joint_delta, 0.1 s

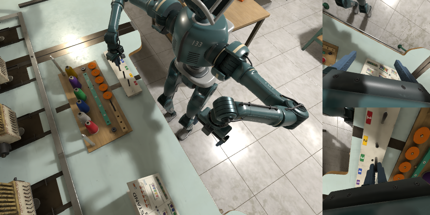R joints 93 86 -113 125 -102 73 -65, 321 -367 130, 0 0 -100, 97 26 0, 8. L joints 124 75 -98 112 108 -109 40, 362 359 386, 0 0 -100, 0 100 0, 110. Torso joints 480. Base. Camera 673 399 1068, -33 -32 -89, -74 68 3

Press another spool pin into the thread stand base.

R491543499501491495460492 L500500500500499500500500 B500500500
